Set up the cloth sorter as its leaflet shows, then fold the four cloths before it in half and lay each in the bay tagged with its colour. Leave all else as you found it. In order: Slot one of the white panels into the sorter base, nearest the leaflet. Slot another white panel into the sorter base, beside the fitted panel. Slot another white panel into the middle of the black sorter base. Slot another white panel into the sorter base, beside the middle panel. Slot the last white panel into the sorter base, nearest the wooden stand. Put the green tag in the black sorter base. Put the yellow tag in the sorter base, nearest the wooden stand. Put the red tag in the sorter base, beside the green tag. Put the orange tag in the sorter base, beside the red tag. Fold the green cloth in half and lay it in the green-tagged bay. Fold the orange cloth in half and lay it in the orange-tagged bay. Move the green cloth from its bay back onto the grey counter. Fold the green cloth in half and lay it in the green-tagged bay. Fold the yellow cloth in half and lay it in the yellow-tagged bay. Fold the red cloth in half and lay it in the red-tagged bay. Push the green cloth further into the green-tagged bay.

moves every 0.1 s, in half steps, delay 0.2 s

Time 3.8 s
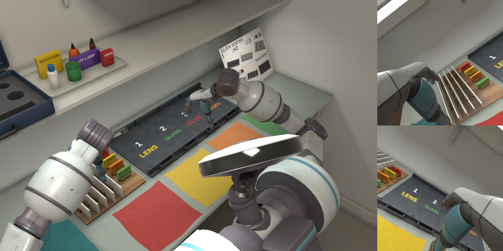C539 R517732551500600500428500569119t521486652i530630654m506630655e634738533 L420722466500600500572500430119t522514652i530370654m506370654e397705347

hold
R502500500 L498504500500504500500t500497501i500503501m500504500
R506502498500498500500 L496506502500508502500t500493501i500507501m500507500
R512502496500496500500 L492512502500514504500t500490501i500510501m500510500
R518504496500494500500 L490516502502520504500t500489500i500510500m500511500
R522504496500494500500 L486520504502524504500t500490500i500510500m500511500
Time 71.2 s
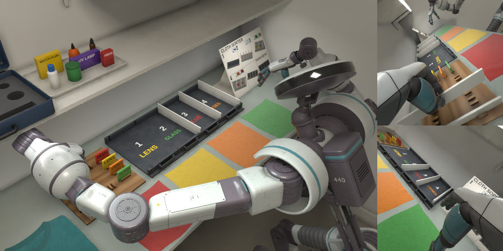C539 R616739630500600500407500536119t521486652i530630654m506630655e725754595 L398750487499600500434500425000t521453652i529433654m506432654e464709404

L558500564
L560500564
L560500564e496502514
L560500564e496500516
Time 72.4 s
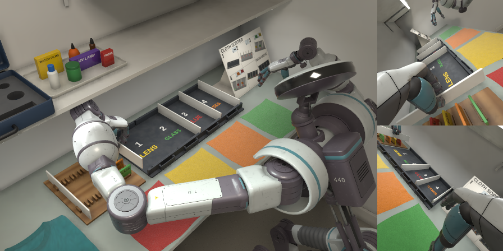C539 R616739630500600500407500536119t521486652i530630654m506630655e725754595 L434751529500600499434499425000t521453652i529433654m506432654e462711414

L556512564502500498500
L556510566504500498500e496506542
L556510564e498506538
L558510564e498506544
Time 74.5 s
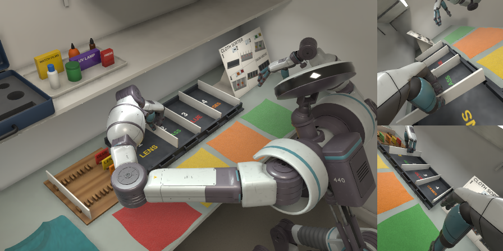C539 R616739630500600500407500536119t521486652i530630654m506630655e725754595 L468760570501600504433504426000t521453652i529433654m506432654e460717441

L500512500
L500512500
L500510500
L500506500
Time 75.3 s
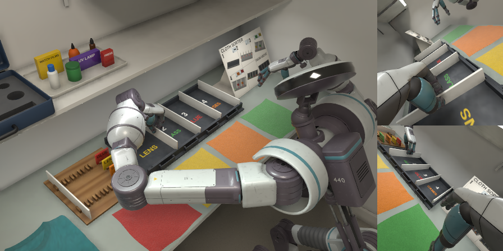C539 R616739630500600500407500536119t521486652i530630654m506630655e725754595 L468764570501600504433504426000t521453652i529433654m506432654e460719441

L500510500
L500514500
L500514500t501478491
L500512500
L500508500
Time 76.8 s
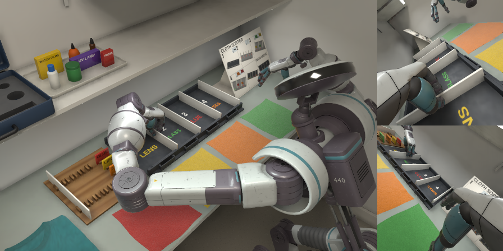C539 R616739630500600500407500536119t521486652i530630654m506630655e725754595 L468769570501600504433504426000t521453652i529433654m506432654e461721441

L500504500t500489496i500508497m500504498
L500502500t500499500i500501500m500501500
L500500500t500501500i500499500m500499500
hold
Lt500500499i500499500m500499500
Lt500500499i500499500m500499500
Lt500503500i500496500m500496500
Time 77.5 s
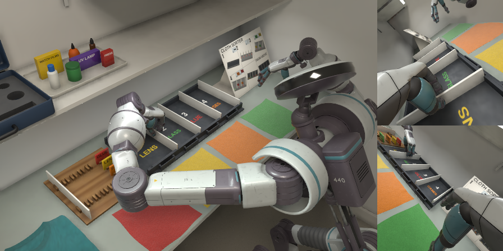C539 R616739630500600500407500536119t521486652i530630654m506630655e725754595 L468768570501600504433504426004t521455653i529431654m506431654e461721441

Lt500503500
hold
L500494500i500498500m500498500
L500486500t501501501m500498500e498486502
L500480500i501499500
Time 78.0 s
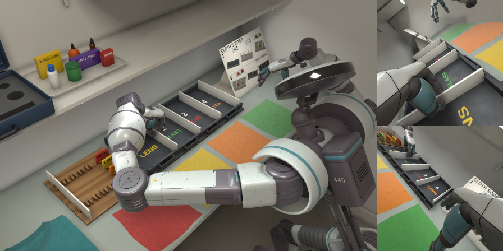C539 R616739630500600500407500536119t521486652i530630654m506630655e725754595 L468769570501600504433504426011t521458652i529427654m506427654e461721441

L500476498i501499500
L494464492
L482452482
L460464456
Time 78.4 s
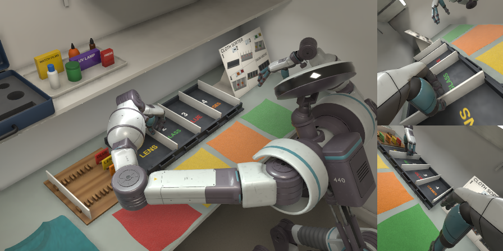C539 R616739630500600500407500536119t521486652i530630654m506630655e725754595 L468765570501600504433504426013t521459653i530426654m506425654e460719441

L440486432498500500500e498488446
L429500422e500490438
L429500422e502494440
L431502422498500500500e504498442
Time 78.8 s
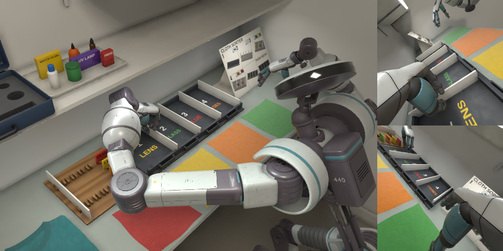C539 R616739630500600500407500536119t521486652i530630654m506630655e725754595 L460758561501600504433503426014t521459653i530425654m506425654e460716434

L431500422e504496448
L429500420e504492452
L429500420498498500500
L429500420
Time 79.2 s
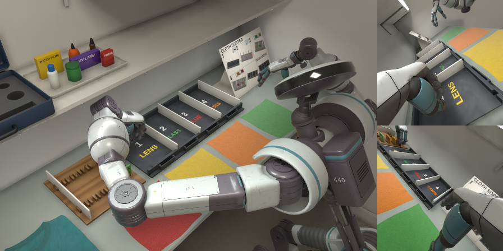C539 R616739630500600500407500536119t521486652i530630654m506630655e725754595 L446758544501600504433503426014t521459653i530425654m506425654e461715421

L429502422496500502500
L429500422e506492468
L431500422e506488468
L429500422e504492476
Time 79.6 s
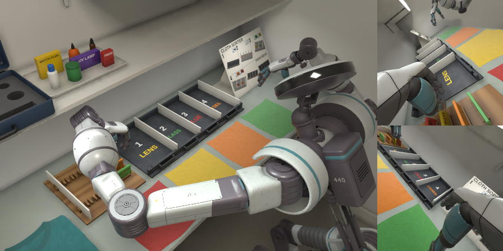C539 R616739630500600500407500536119t521486652i530630654m506630655e725754595 L431758526501600503433503426014t521459653i530425654m506425654e463715412

L429500422e504494480
L429500422e504490482
L429500422496498502500
L431500422
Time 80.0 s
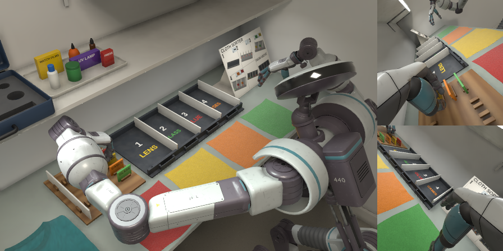C539 R616739630500600500407500536119t521486652i530630654m506630655e725754595 L416758509501600502433502426014t521459653i530425654m506425654e464713406

L431500422
L429500422
L430502424e496490512
L442514438
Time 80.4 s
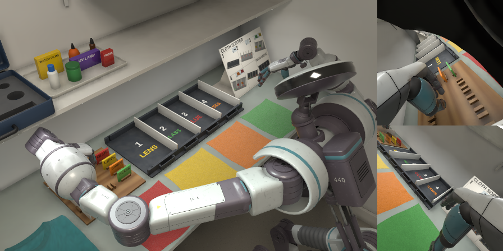C539 R616739630500600500407500536119t521486652i530630654m506630655e725754595 L402758491501600502434502425014t521459653i530425654m506425654e464712404

L458526456496500502500
L478536478
L492536494
L498528502
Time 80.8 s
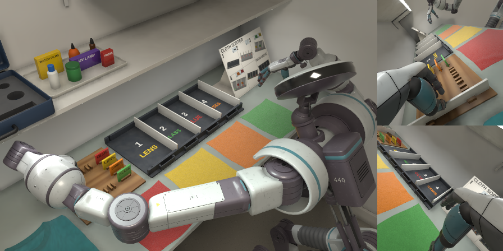C539 R616739630500600500407500536119t521486652i530630654m506630655e725754595 L390761477501600501434501425014t521459653i530425654m506425654e464712406

L500520502
L500516500
L500512500
L500506500
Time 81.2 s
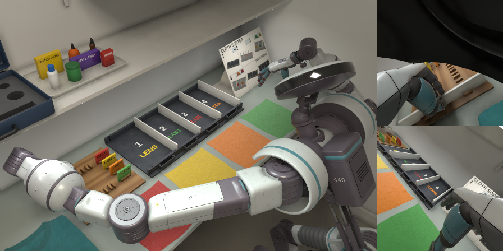C539 R616739630500600500407500536119t521486652i530630654m506630655e725754595 L389767476500600500434500425014t521459653i530425654m506425654e464714407

hold
hold
Lt500499500m500502500
Lt500495500i500504500m500505500
hold
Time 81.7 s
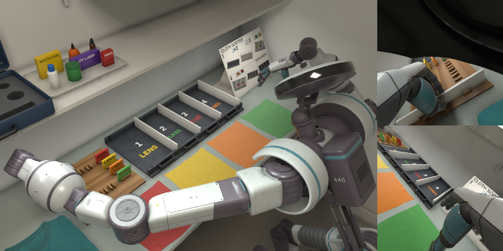C539 R616739630500600500407500536119t521486652i530630654m506630655e725754595 L389768476500600500434500425014t521459653i530425654m506425654e464715407

Lt500496500i500504500m500505500
Lt500496500i500504500m500505500
Lt500501500i500504500m500501500
Li500504500
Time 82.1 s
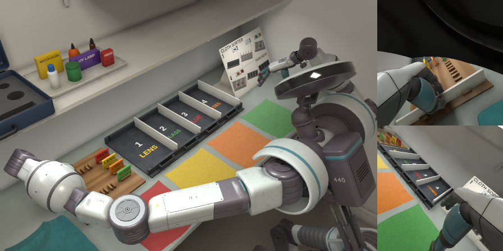C539 R616739630500600500407500536119t521486652i530630654m506630655e725754595 L389768476500600500434500425005t521455653i530429654m506430655e464715407

L500502500t500498499i499500500m500502499
Lt501487496i500505498m500505498
Lt502478493i499510496m500508497
Lt503473490i500515494m500509496
